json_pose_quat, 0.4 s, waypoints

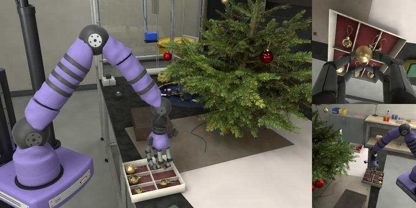R 366 314 79, -4 -4 -100, 91 -42 -2, 35, tips 18 -25 147, 18 26 147, -18 10 143, -18 -11 143. Camera 834 -524 767, -45 80 -40, 87 49 0
{"arm": {"position": [0.366, 0.314, 0.079], "rotation": [0.006, 0.842, 0.539, -0.025], "gripper": 0.035, "thumb": [0.018, -0.025, 0.147], "index": [0.018, 0.026, 0.147], "middle": [-0.018, 0.010, 0.143], "ring": [-0.018, -0.011, 0.143]}}

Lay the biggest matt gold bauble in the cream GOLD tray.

{"arm": {"position": [0.367, 0.316, 0.072], "rotation": [0.006, 0.841, 0.540, -0.027], "gripper": 0.020, "thumb": [0.018, -0.015, 0.144], "index": [0.018, 0.011, 0.143], "ring": [-0.018, -0.012, 0.142]}}
